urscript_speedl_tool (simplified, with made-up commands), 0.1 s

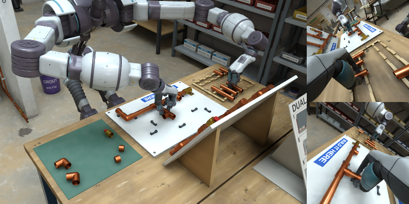R 85 773 1053, 1 100 0, 79 -1 61, 9, tips 21 37 153, 23 77 155, 9 56 79. L 456 777 1305, 1 100 -1, 72 0 69, 5, tips 21 -39 153, 24 -75 155, 9 -53 84. Base. Camera 1607, 2 57 82, 100 -4 0

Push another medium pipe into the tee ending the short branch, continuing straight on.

right: speedl(in_tool([0.000, 0.000, 0.000, 0.00, 0.00, 0.00]), a=5)
right: rq_move(255)
right: set_thumb([-0.004, -0.051, 0.012])
right: set_index([-0.004, 0.045, 0.021])
right: set_middle([0.000, 0.000, 0.000])
left: speedl(in_tool([-0.001, 0.000, -0.029, 0.00, 0.00, 0.00]), a=5)
left: rq_move(255)
left: set_thumb([0.000, 0.000, 0.000])
left: set_index([0.000, 0.000, 0.000])
left: set_middle([0.000, 0.001, -0.024])
set_base([0.000, 0.000, 0.00])
